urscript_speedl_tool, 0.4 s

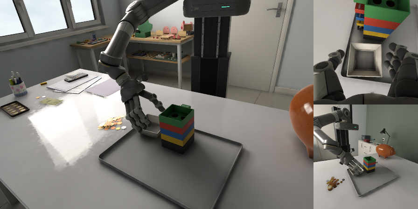R -55 438 710, 56 76 -34, -48 -3 -88, 124, tips 0 -75 176, 30 73 178, 0 72 178, -30 73 178. Base. Camera 1269, -4 48 88, 100 8 0

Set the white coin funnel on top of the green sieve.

speedl(in_tool([-0.042, -0.001, 0.050, 0.00, 0.00, 0.00]), a=5)
rq_move(73)
set_thumb([0.000, 0.030, 0.000])
set_index([0.000, -0.031, 0.000])
set_middle([0.000, -0.028, 0.000])
set_ring([0.000, -0.030, 0.000])
set_base([0.000, 0.000, 0.000])
